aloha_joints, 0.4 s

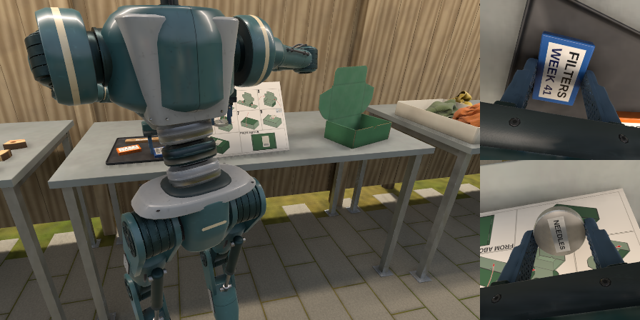R joints 63 74 -75 142 77 -88 79, 281 -254 155, 1 0 -100, 22 98 0, 55. L joints 71 1 -100 71 75 -75 64, 443 -57 21, 0 0 -100, 17 99 0, 51. Torso joints 421. Base. Camera -642 241 475, 77 -48 -42, -53 -85 1
[1.245, 0.014, -1.744, 1.233, 1.313, -1.304, 1.113, 0.47, 1.100, 1.298, -1.309, 2.477, 1.337, -1.544, 1.382, 0.50, 0.421, 0.000, 0.000, 0.000]

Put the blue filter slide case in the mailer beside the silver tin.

[1.286, 0.033, -1.712, 1.290, 1.333, -1.353, 1.134, 0.41, 1.100, 1.298, -1.309, 2.477, 1.337, -1.544, 1.382, 0.45, 0.421, 0.000, 0.000, 0.000]
